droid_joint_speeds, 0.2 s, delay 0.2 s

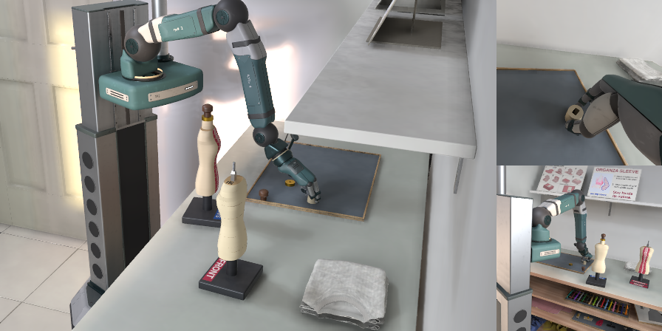R joints -13 62 103 -30 37, 632 162 23, 13 40 -91, 96 -27 2, 14, tips 15 26 124, 15 67 126, 6 44 69. Torso joints 730. Base. Camera 1542 -1178 861, -60 68 -42, 74 67 3

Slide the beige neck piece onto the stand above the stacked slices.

[-0.01, -0.01, -0.07, 0.16, -0.38, 1.00, 0.000, 0.000, 0.000, 0.000, 0.000, 0.000, 0.000, 0.000, 0.000, 0.000, 0.000, 0.000, 0.00]
